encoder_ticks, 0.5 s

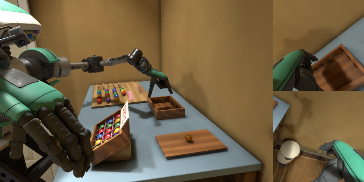R joints 114 82 -75 108 -97 81 -154, 520 -377 216, 0 0 -100, 100 0 0, 96, tips 15 -12 123, 21 106 124, 4 106 125, -13 107 122, -28 104 102. L joints 91 61 -70 100 50 -79 57, 627 326 95, 6 7 -100, -94 -34 -8, 69, tips 15 12 123, 16 -101 125, 6 -44 75, -10 -40 66, -22 -39 60. Torso joints 170. Base. Camera 700 -593 377, -20 94 -28, 98 19 -5
3349,2980,1190,3273,949,2971,294,96,15,-12,123,21,106,124,4,106,125,-13,107,122,-28,104,102,3078,2741,1254,3182,2613,1146,2696,69,15,12,123,16,-101,125,6,-44,75,-10,-40,66,-22,-39,60,170,0,0,2048

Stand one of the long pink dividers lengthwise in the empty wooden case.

3349,2980,1190,3273,949,2971,293,96,15,-12,123,21,106,124,4,106,125,-13,107,122,-28,104,102,3052,2904,1289,3283,2686,1184,2649,40,15,-10,114,16,-83,114,6,-43,74,-10,-40,67,-21,-39,60,170,0,0,2048
